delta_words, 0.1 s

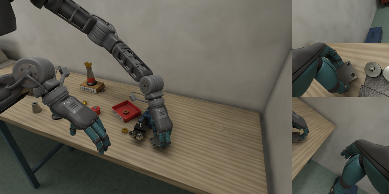R -165 397 383, 0 100 0, 92 0 -40, 96, tips 15 -12 123, 21 106 124, 4 106 125, -13 107 122. L 48 564 533, 0 100 0, -41 0 91, 47, tips 14 -15 124, 24 -77 125, 7 -77 125, -10 -42 57. Base. Camera 597, 0 56 83, 100 1 0

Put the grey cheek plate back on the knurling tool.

R right 0 L left 10 up 33 away 3 ccw 10 close 15t502485498i500508499m500507498r500499499 B500500500
